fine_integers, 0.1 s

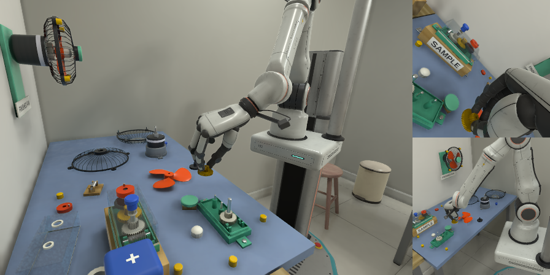R 540 -37 914, 3 -32 -95, 90 -39 16, 6, tips 21 51 177, 34 83 178, 9 75 177, -15 60 81, -31 59 74. Base. Camera 975 368 1176, -70 -66 -29, -69 72 4
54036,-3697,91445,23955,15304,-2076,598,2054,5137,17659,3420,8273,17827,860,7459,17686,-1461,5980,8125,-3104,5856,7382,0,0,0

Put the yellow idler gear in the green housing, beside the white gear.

56132,1212,91682,23441,16163,-1920,0,2299,5699,17528,3310,7764,17665,862,7528,17684,-1490,6019,8098,-3048,5850,7373,5,1,0
